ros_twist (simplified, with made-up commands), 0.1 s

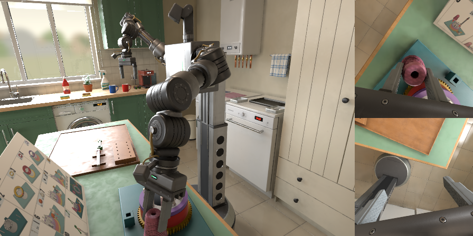R 371 -228 347, 0 0 -100, 50 -87 0, 110. L 554 747 119, 28 12 -95, 41 -91 0, 41. Base. Camera 653 1111 482, -40 -87 -31, -90 43 -4

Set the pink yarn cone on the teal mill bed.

right_twist: {linear: {x: 0.000, y: 0.000, z: 0.000}, angular: {x: 0.00, y: 0.00, z: 0.00}}
right_gripper: {position: 0.110}
left_twist: {linear: {x: -0.003, y: 0.003, z: -0.091}, angular: {x: 0.00, y: 0.00, z: 0.00}}
left_gripper: {position: 0.031}
cmd_vel: {linear: {x: 0.000, y: 0.000}, angular: {z: 0.00}}
